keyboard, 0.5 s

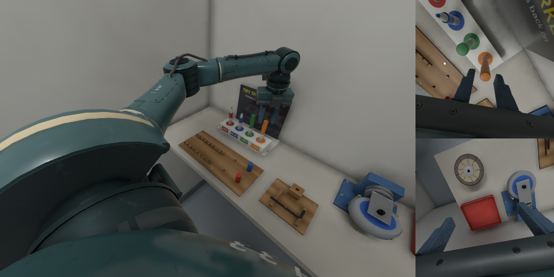R 501 213 56, 0 100 0, -62 0 78, 110. L 223 338 490, 0 100 1, 99 0 -10, 34. Base. Head 51 41. Camera 478, 0 66 75, 100 0 0

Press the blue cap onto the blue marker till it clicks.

L> a41 r30 s79 k1 e9
